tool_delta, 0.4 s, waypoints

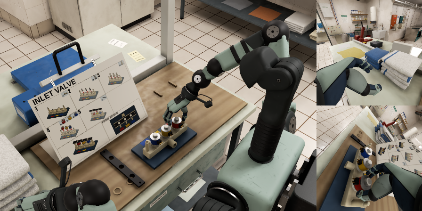R 73 958 946, 0 100 1, -95 1 -31, 47, tips 13 9 105, 20 69 106, 5 69 106, -9 34 55. L -322 791 494, -32 71 62, 89 0 46, 44, tips 13 -11 104, 19 -67 105, 5 -68 105, -8 -33 56. Camera 1060, 0 68 73, 100 0 0

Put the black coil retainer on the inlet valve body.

R506521459499500500496t500501500i500499500m500499500r500500500 L500500500500500501501t500500500i500500500m500500500r500500500
